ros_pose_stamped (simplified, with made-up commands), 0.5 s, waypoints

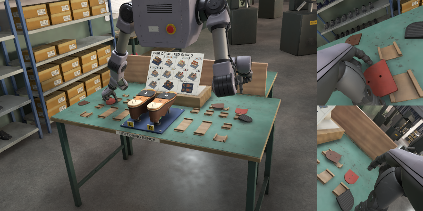R 306 -288 220, 16 0 -99, 97 19 15, 55, tips 15 -2 125, 25 94 126, 5 44 74, -11 40 66, -27 38 59. L 324 665 10, 22 1 -98, 21 -98 4, 57, tips 15 2 125, 25 -95 126, 5 -44 74, -11 -40 66, -27 -37 60. Base. Camera -1314 -628 837, 81 44 -40, 45 -89 -7
right_pose: {position: {x: 0.3064, y: -0.2883, z: 0.2199}, orientation: {x: 0.636, y: 0.767, z: 0.050, w: 0.060}}
right_gripper: {position: 0.0553}
right_thumb: {thumb_x: 0.0151, thumb_y: -0.0015, thumb_z: 0.1246}
right_index: {index_x: 0.0248, index_y: 0.0937, index_z: 0.1262}
right_middle: {middle_x: 0.0050, middle_y: 0.0438, middle_z: 0.0742}
right_ring: {ring_x: -0.0113, ring_y: 0.0401, ring_z: 0.0660}
right_little: {little_x: -0.0271, little_y: 0.0377, little_z: 0.0593}
left_pose: {position: {x: 0.3241, y: 0.6645, z: 0.0096}, orientation: {x: 0.988, y: 0.108, z: 0.111, w: 0.006}}
left_gripper: {position: 0.0566}
left_thumb: {thumb_x: 0.0151, thumb_y: 0.0025, thumb_z: 0.1246}
left_index: {index_x: 0.0249, index_y: -0.0948, index_z: 0.1261}
left_middle: {middle_x: 0.0050, middle_y: -0.0436, middle_z: 0.0739}
left_ring: {ring_x: -0.0113, ring_y: -0.0400, ring_z: 0.0660}
left_little: {little_x: -0.0270, little_y: -0.0374, little_z: 0.0598}
base: {forward: 0.0000, left: 0.0000, turn_left: 0.000}

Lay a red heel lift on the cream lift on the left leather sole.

right_pose: {position: {x: 0.3063, y: -0.2882, z: 0.2199}, orientation: {x: 0.636, y: 0.767, z: 0.050, w: 0.060}}
right_gripper: {position: 0.0551}
right_thumb: {thumb_x: 0.0148, thumb_y: -0.0022, thumb_z: 0.1240}
right_index: {index_x: 0.0248, index_y: 0.0936, index_z: 0.1262}
right_middle: {middle_x: 0.0050, middle_y: 0.0439, middle_z: 0.0735}
right_ring: {ring_x: -0.0114, ring_y: 0.0401, ring_z: 0.0661}
right_little: {little_x: -0.0272, little_y: 0.0381, little_z: 0.0590}
left_pose: {position: {x: 0.3248, y: 0.6644, z: 0.0051}, orientation: {x: 0.988, y: 0.109, z: 0.111, w: 0.005}}
left_gripper: {position: 0.0480}
left_thumb: {thumb_x: 0.0152, thumb_y: -0.0047, thumb_z: 0.1247}
left_index: {index_x: 0.0247, index_y: -0.0896, index_z: 0.1260}
left_middle: {middle_x: 0.0050, middle_y: -0.0436, middle_z: 0.0740}
left_ring: {ring_x: -0.0113, ring_y: -0.0400, ring_z: 0.0661}
left_little: {little_x: -0.0273, little_y: -0.0373, little_z: 0.0593}
base: {forward: -0.0001, left: -0.0001, turn_left: 0.000}
